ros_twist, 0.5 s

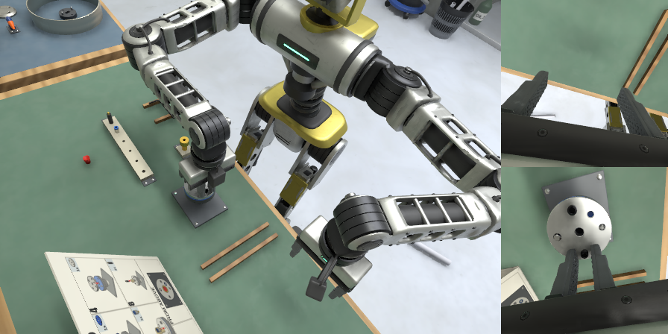R 417 34 103, 0 0 -100, -98 19 0, 18. L 422 331 172, 0 0 -100, -10 -100 0, 90. Base. Camera 699 308 756, -50 -31 -81, -67 73 14

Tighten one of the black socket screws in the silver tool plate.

right_twist: {linear: {x: 0.000, y: -0.001, z: 0.001}, angular: {x: 0.00, y: 0.00, z: 1.99}}
right_gripper: {position: 0.018}
left_twist: {linear: {x: 0.000, y: 0.000, z: 0.000}, angular: {x: 0.00, y: 0.00, z: 0.00}}
left_gripper: {position: 0.090}
cmd_vel: {linear: {x: 0.000, y: 0.000}, angular: {z: 0.000}}
